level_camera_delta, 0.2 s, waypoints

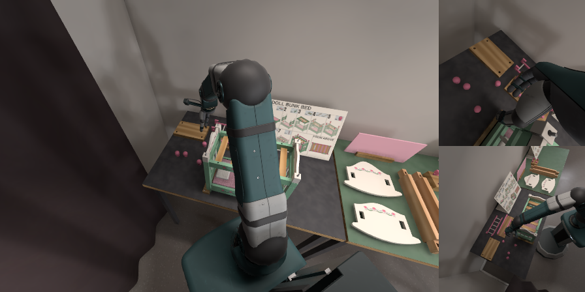R -81 611 636, -20 94 -29, 10 32 94, 42, tips 15 18 124, 21 75 125, 4 76 126. Base. Camera 895, 0 77 64, 100 0 0

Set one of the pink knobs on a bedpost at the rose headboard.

R457556507513476497501t500500500i500500500m500500500 B500500500
